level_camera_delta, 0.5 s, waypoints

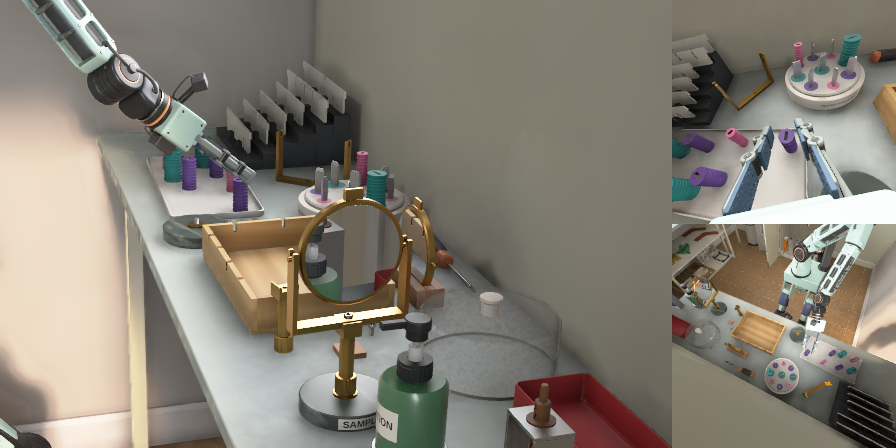R -153 595 1867, 66 64 40, 52 0 -86, 39. Base. Camera 678, 1 35 94, 100 -3 0

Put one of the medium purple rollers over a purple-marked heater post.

R500516500500500500500 B500500500
